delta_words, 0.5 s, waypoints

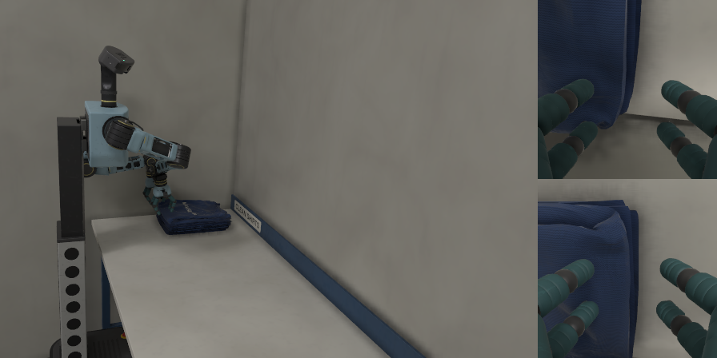R -445 828 2203, 12 99 10, -89 15 -42, 47, tips 18 -32 131, 19 31 131, -19 31 131, -19 -31 131. L -518 830 2350, 13 98 13, -89 17 -42, 48, tips 18 32 131, 19 -32 131, -19 -32 131, -19 32 131. Base. Camera 1750, 2 27 96, 100 -9 0

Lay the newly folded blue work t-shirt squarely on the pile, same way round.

R right 17 up 28 near 1 tipnear 1 tipleft 2 open 1t500500500i500501500m500500500r500500500 L right 9 up 24 tipaway 2 tipright 1t500501500i500500500m500500500r500500500 B500500500
